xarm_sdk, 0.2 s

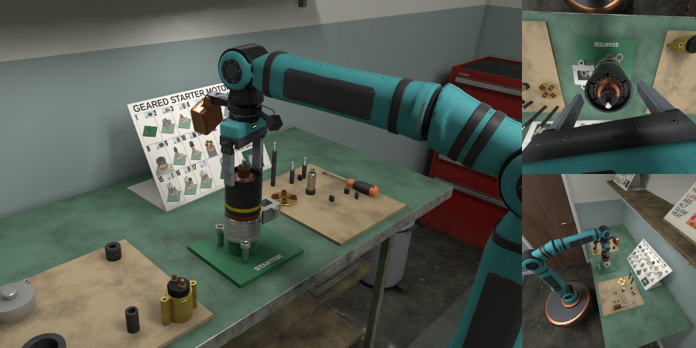R 572 13 215, -1 0 -100, -8 100 0, 96. Base. Camera 8 739 654, 52 -73 -44, -80 -59 4
arm.set_servo_cartesian([572.4, 12.7, 214.8, 180.0, -0.3, -175.3])
arm.set_gripper_position(745)
base.move(0.0, 0.0, 0.0)

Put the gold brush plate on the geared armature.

arm.set_servo_cartesian([574.2, 2.6, 252.8, 180.0, -0.3, -176.3])
base.move(0.0, -0.2, 0.0)
